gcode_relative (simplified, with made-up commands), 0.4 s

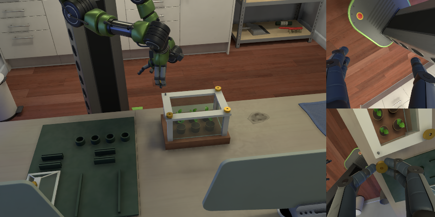R 491 49 983, 0 -1 -100, 74 -67 1, 16, tips 0 -17 145, 12 16 146, -12 16 146. L 78 218 704, -28 -20 -94, -77 -53 34, 126, tips 0 75 145, 12 -74 147, -12 -74 147. Base. Camera 1343 -454 1640, -67 40 -63, 53 85 -3

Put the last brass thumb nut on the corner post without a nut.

T1 G91 G1 X0.7 Y4.9 Z-8.9 A0.0 B-0.1 C0.6 S0.8
